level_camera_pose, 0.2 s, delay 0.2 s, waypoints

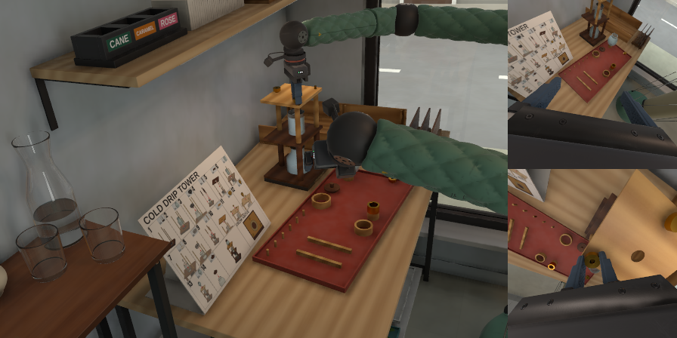R 90 591 1517, 0 100 0, -22 0 97, 25. L 129 496 891, -2 64 77, 100 0 3, 110. Camera 927, -4 49 87, 100 9 0
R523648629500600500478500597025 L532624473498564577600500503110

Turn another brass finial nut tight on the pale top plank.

R523648629500600500563500578010 L532624473499564577600500502110
